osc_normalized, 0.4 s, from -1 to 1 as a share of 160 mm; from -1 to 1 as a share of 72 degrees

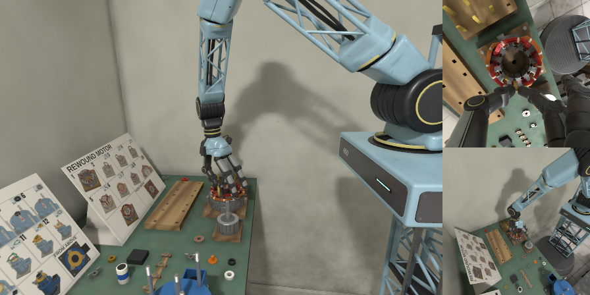R 549 -230 884, -7 5 -100, -82 56 9, 2, tips 0 -13 175, 30 97 176, 0 12 177, -30 95 176. Base. Camera 438 639 1292, 10 -95 -30, -99 -10 -4

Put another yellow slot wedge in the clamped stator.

[-0.004, -0.006, -0.014, -0.002, 0.010, 0.000, 1.00, 0.000, 0.000, 0.000, 0.000, 0.000, 0.000, 0.000, 0.000, 0.000, 0.000, 0.000, 0.000, 0.000, 0.000, 0.000]
